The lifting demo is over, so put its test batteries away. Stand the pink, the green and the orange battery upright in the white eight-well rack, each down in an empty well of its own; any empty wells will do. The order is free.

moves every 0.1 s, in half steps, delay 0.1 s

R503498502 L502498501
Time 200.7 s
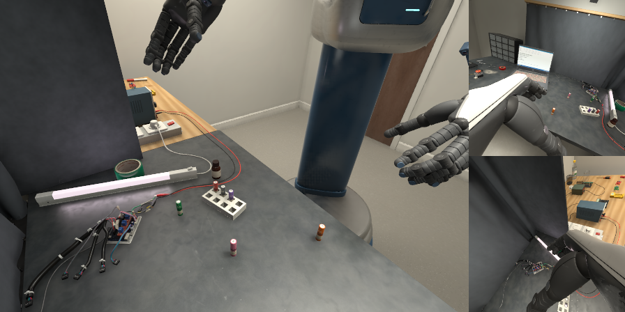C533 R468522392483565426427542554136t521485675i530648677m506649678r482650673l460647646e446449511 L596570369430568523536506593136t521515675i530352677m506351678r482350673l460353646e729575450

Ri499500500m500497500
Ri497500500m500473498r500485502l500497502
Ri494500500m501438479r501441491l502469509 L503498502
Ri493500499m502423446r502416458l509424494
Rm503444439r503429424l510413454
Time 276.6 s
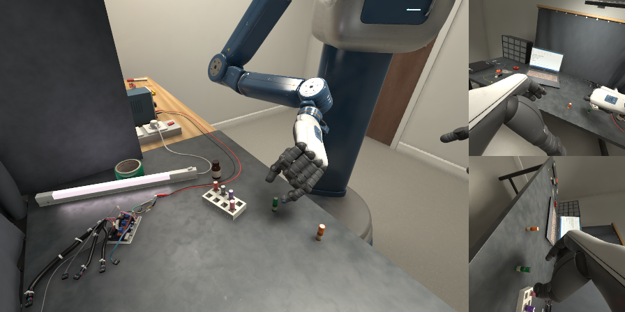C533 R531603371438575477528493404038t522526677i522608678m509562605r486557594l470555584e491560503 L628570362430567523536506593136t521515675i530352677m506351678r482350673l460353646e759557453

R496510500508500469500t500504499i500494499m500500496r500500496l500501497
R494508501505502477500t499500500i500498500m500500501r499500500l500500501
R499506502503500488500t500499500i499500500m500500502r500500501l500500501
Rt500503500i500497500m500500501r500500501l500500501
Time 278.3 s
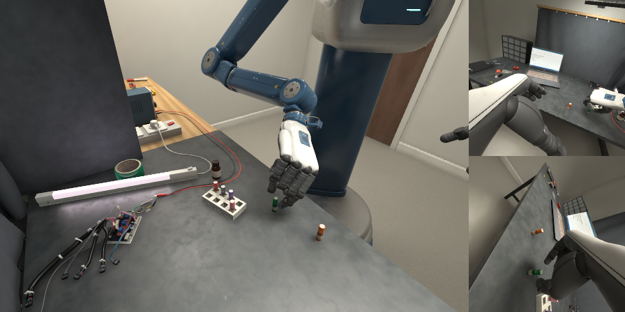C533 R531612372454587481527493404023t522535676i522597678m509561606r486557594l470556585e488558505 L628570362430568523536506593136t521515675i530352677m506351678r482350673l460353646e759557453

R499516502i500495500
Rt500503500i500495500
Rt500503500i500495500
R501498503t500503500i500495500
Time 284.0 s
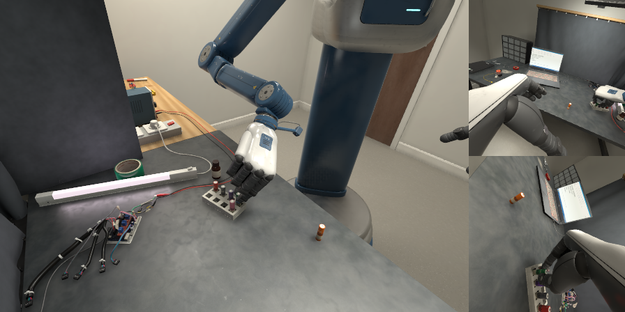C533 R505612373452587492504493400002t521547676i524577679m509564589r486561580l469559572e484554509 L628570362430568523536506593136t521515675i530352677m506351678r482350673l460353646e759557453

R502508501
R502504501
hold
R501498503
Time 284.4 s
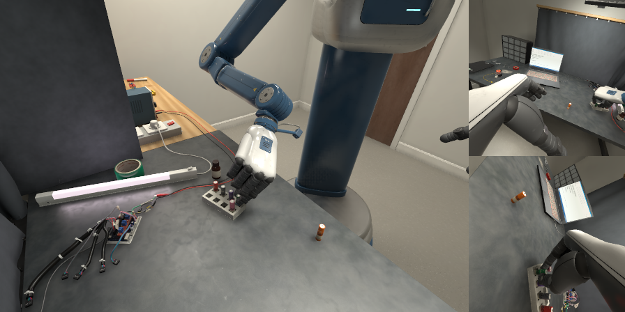C533 R505613373452587492504493400002t521547676i524577679m509564589r486561580l469559572e485554509 L628570362430568523536506593136t521515675i530352677m506351678r482350673l460353646e759557453

Rt503510498
hold
hold
hold
hold
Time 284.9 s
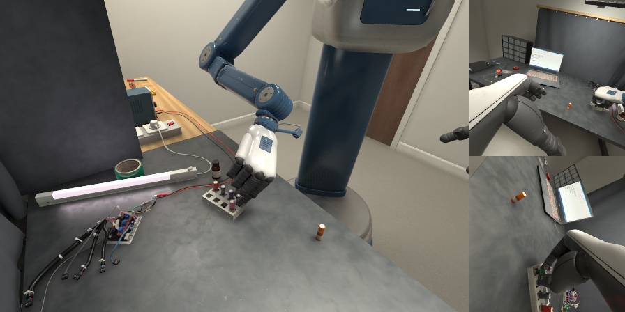C533 R505613374452587492504493400002t522547677i524577679m509564589r486561580l469559572e485554509 L628570362430568523536506593136t521515675i530352677m506351678r482350673l460353646e759557453

R500498500t501505499i500495499
R500496500t500500499i500499500
Rt500499500i500501500
Rt500499500
Ri500501499
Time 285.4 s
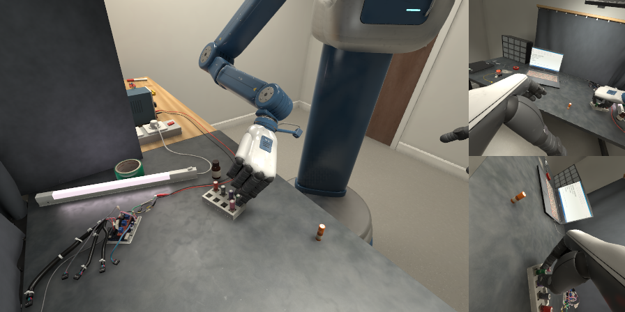C533 R505613373452587492504493400005t522545677i523579679m509564589r486561580l469559572e484554509 L628570362430568523536506593136t521515675i530352677m506351678r482350673l460353646e759557453

Rt500499500i500501500
Rt501500500i500501500
R501480503t501496500i500504500
R501456503500498500500t500494500i499509500m500500503r500500504l500499502
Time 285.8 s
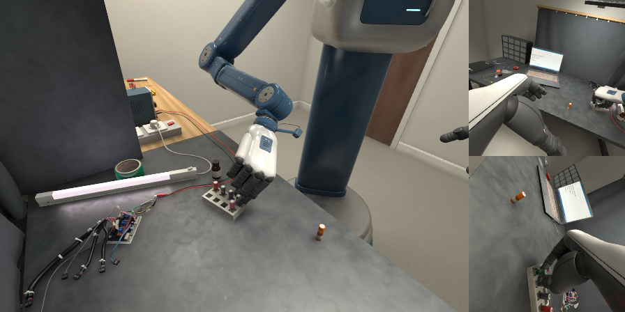C533 R505613373452587492504493400006t522545677i523580679m509564589r486561580l469559572e484554509 L628570362430568523536506593136t521515675i530352677m506351678r482350673l460353646e759557453

R515438495500488500500t499492500i498513500m500498510r500499506l501497508
R533432486500476500500t499491500i498513500m500499507r500495507l501498506
R557448475500468500500t500490500i499512500m499499510r500497508l501498508
R574474467500464500500t500490500i499510500m499500508r499500505l501499506
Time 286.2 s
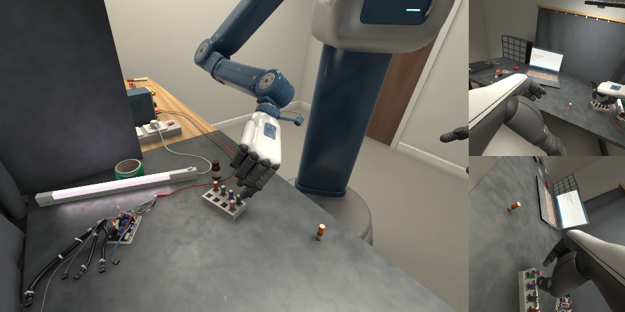C533 R510600371453587486516493402022t521535677i522594679m509562597r486558587l469557578e478549505 L628570362430568523536506593136t521515675i530352677m506351678r482350673l460353646e759557453

R584494462501464498500t500494500m500498506r500501505l501498504
R586498458501464498500t500498500m500500503r500500503l500500502
R586498458499462497500t500502500l500500501
R587496461499462497500t500503500r500499502
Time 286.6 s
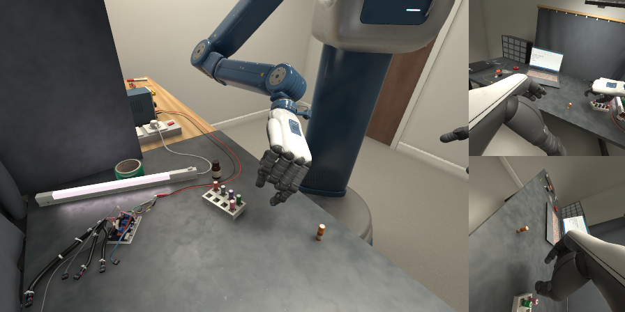C533 R527599362457587475541494409033t521528677i521602679m509561605r486558593l470555584e479551495 L628570362430568523536506593136t521515675i530352677m506351678r482350673l460353646e759557453

R585496460499462497500
R585498460499464497500
R576510463499466497500
R564522470499470494500
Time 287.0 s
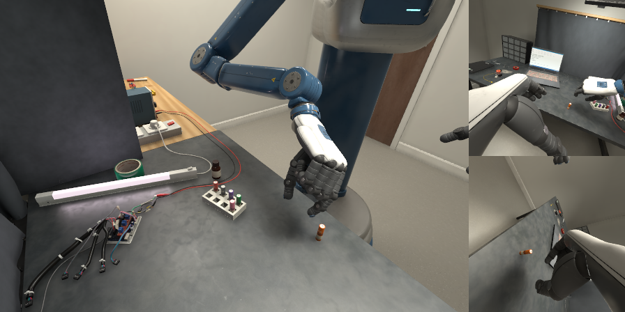C533 R546599352465587465563494423030t521531677i521602679m509562605r486557594l470555584e480552482 L628570362430568523536506593136t521515675i530352677m506351678r482350673l460353646e759557453

R547528478499478494500
R530530486
R518522495
hold
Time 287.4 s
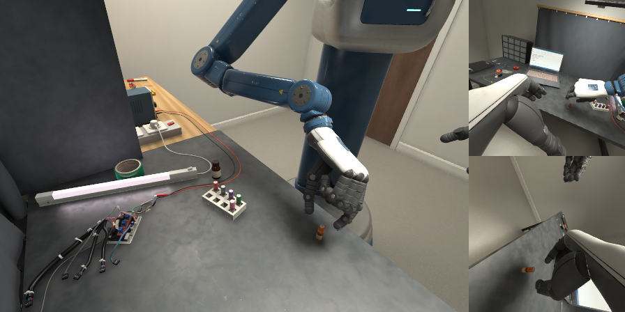C533 R555605348470587461572494431030t521531677i521602679m509562605r486557594l470555584e483554478 L628570362430568523536506593136t521515675i530352677m506351678r482350673l460353646e759557453

hold
hold
R500498500500500500500
hold
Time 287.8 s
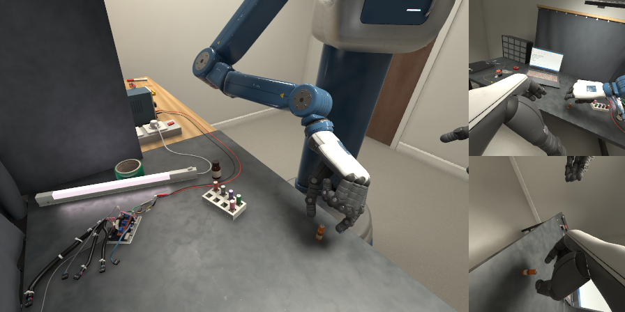C533 R555605348471587461572493431030t521531677i521602679m509562605r486557594l470555584e483554478 L628570362430568523536506593136t521515675i530352677m506351678r482350673l460353646e759557453

hold
hold
R501512503t500503500i500495500
R500524504t500506500i500492500
